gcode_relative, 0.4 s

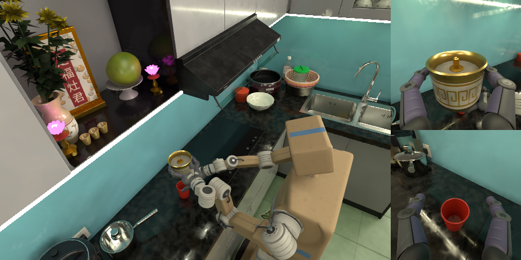R 622 108 139, 71 59 -37, 64 -77 1, 126, tips 0 -71 146, 0 71 147. L 531 188 413, 90 -43 -9, -44 -90 1, 101, tips 0 60 147, 0 -57 147. Camera -4 722 1219, 49 -60 -63, -82 -57 -8

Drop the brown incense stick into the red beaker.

T1 G91 G1 X-45.2 Y-63.0 Z33.4 A0.0 B0.0 C0.0 S126.1
T2 G91 G1 X27.1 Y18.8 Z-29.8 A2.3 B2.9 C15.3 S85.6
